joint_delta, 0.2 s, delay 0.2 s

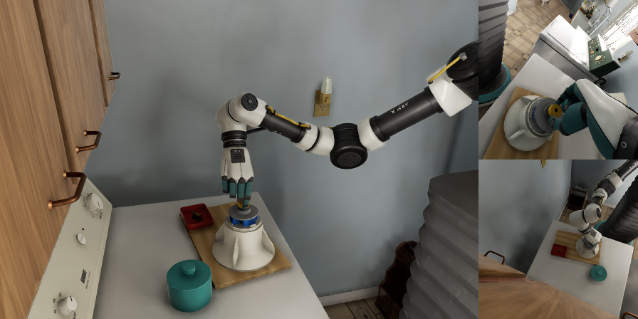R joints 33 33 84 70 -110 -70, 480 -339 166, 0 0 -100, 13 99 0, 13, tips 15 27 124, 15 66 125, 7 44 72, -10 40 64, -21 39 57. Torso joints 459. Base. Camera 693 427 634, -23 -88 -40, -97 26 0

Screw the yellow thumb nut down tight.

R355560683430725866487t501512497i502488497m500500496r500500496l500500497 B500500500
